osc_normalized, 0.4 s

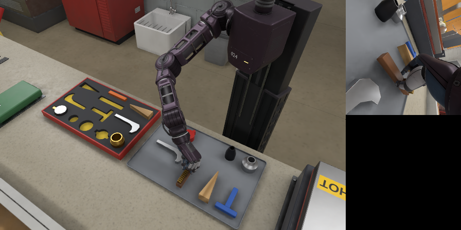R 514 154 37, 37 14 -92, -33 94 1, 10, tips 13 23 105, 13 54 105, 6 37 56, -8 34 50, -18 34 45. Base. Camera 861 504 849, -42 -54 -73, -78 62 0

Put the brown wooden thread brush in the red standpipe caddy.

[0.039, -0.365, 0.282, -0.038, 0.011, -0.289, 1.00, 0.000, 0.000, 0.000, 0.000, 0.000, 0.000, 0.000, 0.000, 0.000, 0.000, 0.000, 0.000, 0.000, 0.000, 0.000, 0.000, 0.000, 0.000]
